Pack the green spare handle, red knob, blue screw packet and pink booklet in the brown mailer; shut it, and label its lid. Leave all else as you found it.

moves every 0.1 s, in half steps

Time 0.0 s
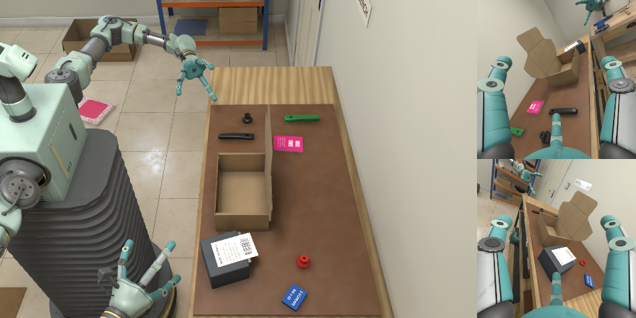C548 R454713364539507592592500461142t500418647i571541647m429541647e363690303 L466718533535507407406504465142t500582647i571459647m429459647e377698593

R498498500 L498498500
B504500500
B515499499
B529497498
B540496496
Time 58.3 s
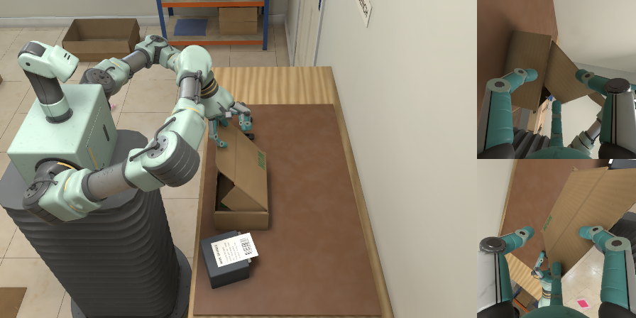C548 R495697455538593499407538501080t500452647i542524647m458524646e466651385 L497737487550517415559422519069t500542646i537479647m463479647e417714585

L506554470480486496500e496602472
L506548466488490498500e504584472
L504538472e508556476
L500528482498498498500e506534484
L498518492e502522490
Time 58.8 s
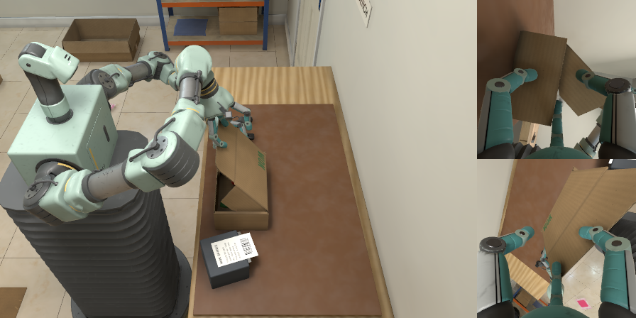C548 R495697455538593499407538501080t500452647i542524647m458524646e466651385 L499746482554510417557423528070t500543646i537479647m461481647e417729581

Le500512494
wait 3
Lm504495500
hold
Lm505494500
R498498496
Ri501501500 Lm505493500
Lm506493500
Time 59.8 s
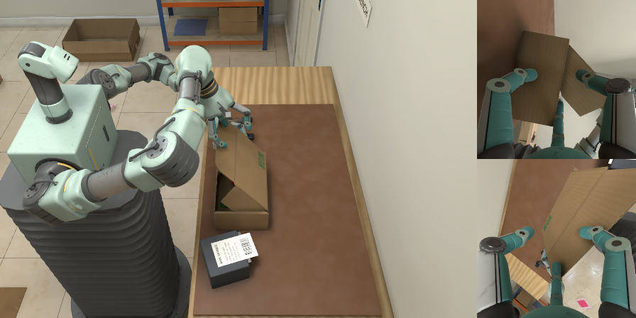C548 R495697454538593499407538501080t500452647i542524647m458524646e466651385 L499746483554510417557423528070t500543646i537479647m460482647e417730580

Lm506492500
Lm507492499
Lm507491499
Lm508491499
R494498496 Lm508490500
R482508496 Lm508489500
R464520498 Lm509489500
R446540498
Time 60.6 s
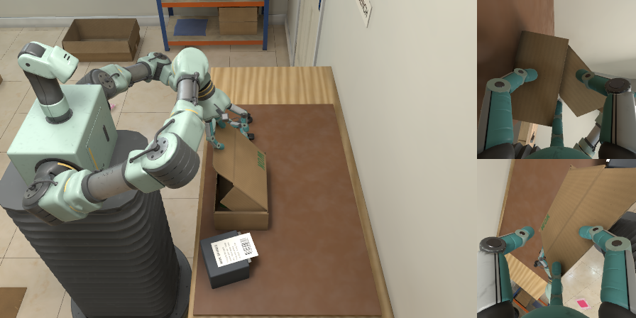C548 R492699454538592499408538501080t500452647i542524647m458524646e466652385 L499746483554510417557423529070t500543646i537479647m461480647e417730580

R436556498 Lm509489499
R440566498 Lm510489499
R452572498
R474578498500500502500
R492582498i500503500m500502501 Lm510492499
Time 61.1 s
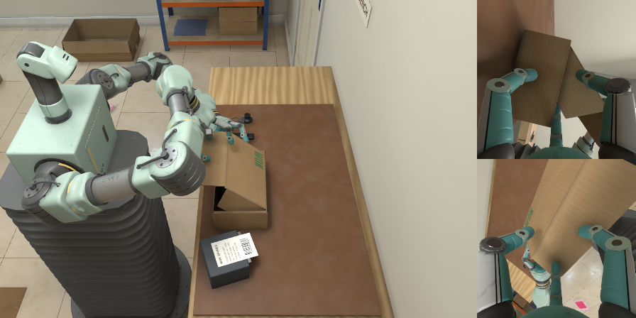C548 R482712454538592499408538501080t500452647i542522646m458523646e469658385 L498746482554510416558424528072t500543646i537479647m461477647e417729580

R514580498i500504500 Lm511493499
R530574498500500502500m500503501
R544564498500500508500m500504501 Lm512493499
R552550498500500516500i500499500 L496506498m512493498
R550534496500500528500m499503501 Lm512494498
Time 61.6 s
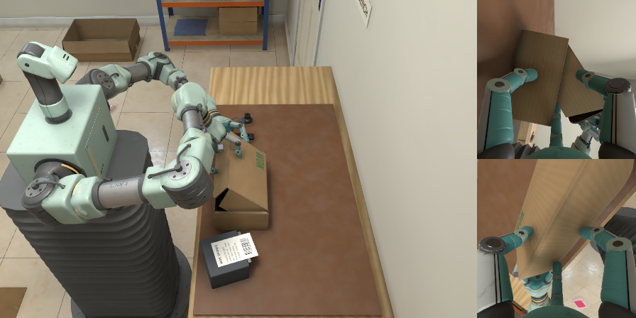C548 R488725455534594500406534501082t500451647i542526646m459526647e473669385 L499746482554510417558424529071t500543646i537479647m462477647e417729580

R544520496500500536500
R532510496500500536500m499499500
R524502498500500532500i501498501 L496504498
R520494498500500526500t500503499i497496500m502496499 L486492498m511494498
R518488498500500522500t500507499i492493499m507493499 L474478500
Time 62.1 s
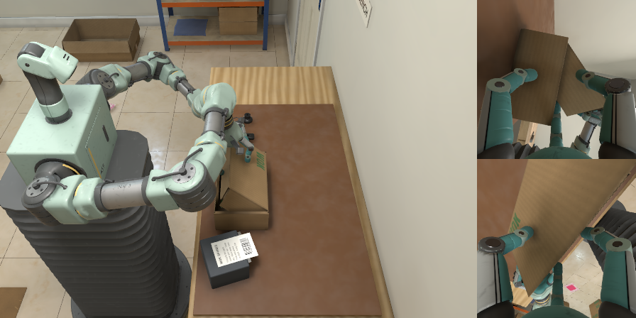C548 R494727454510600499400510501082t500452646i541527647m458528647e475673385 L498745482554510417558424528068t500543646i537479647m466478647e417729580

R512490498500500516500 L464470510
R504496498500500506500 L458468524
R492508498500500492500t500502500i497496500m502496500 L454470552m504494499
R484520498500500478500t500501500i500497500m500497500 L454470572m502496499
R480528498500500472500t500500501i501498500m498498500 L460474570m494503501
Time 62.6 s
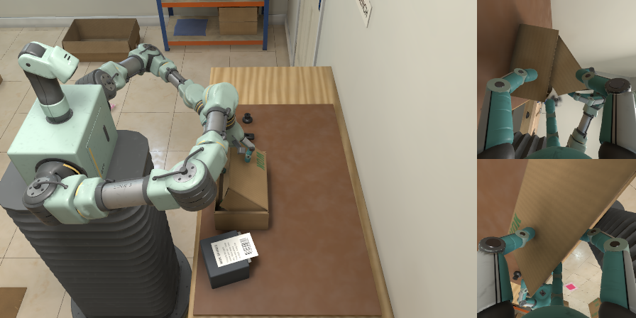C548 R494728454512599499401512501075t500453646i537523646m462524647e475672386 L490739491555510417557423528068t500543646i537479647m473470645e407723586

R482532498500500470500i502499500m498499500 L470478554m491507501
R484530496502500472500t500500501m497499500 L478482540m492506501
R486532496502500474500i502500500m497499500 L484484532m495504501
R488532496500500474500m497499500e504518504 L490488526
R490532498500500474500i502499501e504518508 L492490516
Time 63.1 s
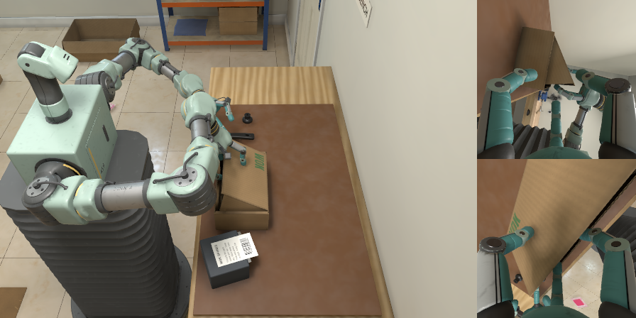C548 R491734454532595499405532501079t500451647i538525646m460525646e475675384 L486736500554510417557422528070t500543646i537479647m463478647e398719589

R490532498500500472500t500500499e504516512 L494492510
R490530498500500474500i502499500m498499500e504514512 L494492508
R492522498t500501500 L496494504
R496512498500500490500
R500504498t500503500i500498500m500498500
